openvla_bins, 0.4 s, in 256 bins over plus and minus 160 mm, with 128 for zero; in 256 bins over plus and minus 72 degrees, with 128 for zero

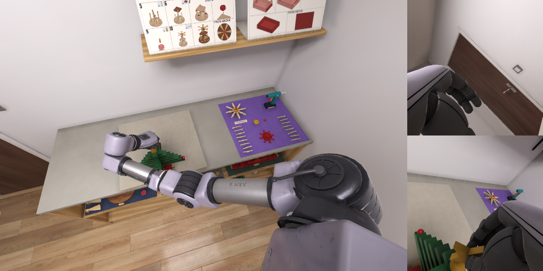R -256 53 788, 0 53 85, 60 -68 43, 5, tips 14 39 123, 21 58 124, 5 59 124, -12 43 56, -28 40 51. L -422 436 374, -64 16 76, 57 76 32, 42, tips 15 -18 124, 23 -76 125, 5 -75 125, -13 -76 122, -34 -76 109. Base. Head -60 58. Camera 994, 0 -54 -84

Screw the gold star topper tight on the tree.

128 127 127 128 128 128 24 126 118 131 128 135 130 128 134 130 128 128 128 128 127 128 128 128 128 128 128 128 112 128 128 128 128 128 128 128 128 128 128 128 128 128 128 128 128 128 128 128 128
